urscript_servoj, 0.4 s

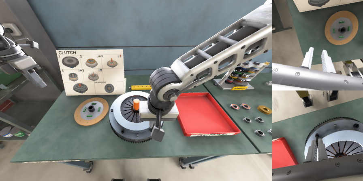R joints 123 19 -123 132 -78 55 -81, 279 -66 144, 1 0 -100, -1 100 0, 5. L joints 78 72 -62 95 -92 108 1, 419 419 232, 0 0 -100, -34 -94 0, 24. Torso joints 464. Base. Head 0 45. Camera 122 0 489, 71 0 -71, 0 -100 0
servoj([2.1429, 0.3384, -2.1466, 2.2992, -1.3609, 0.9672, -1.4125]) # right
rq_move(243) # right
servoj([1.3675, 1.2643, -1.0760, 1.6554, -1.6046, 1.8787, 0.0216]) # left
rq_move(200) # left
set_torso([0.464])
set_base([0.000, 0.000, 0.0000])
set_head([0.0012, 0.7860])

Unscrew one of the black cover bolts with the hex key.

servoj([2.1968, 0.3192, -2.1861, 2.3106, -1.3161, 0.9160, -0.8025]) # right
rq_move(254) # right
servoj([1.3670, 1.2649, -1.0761, 1.6556, -1.6045, 1.8776, 0.0212]) # left
set_base([0.000, 0.000, -0.0002])
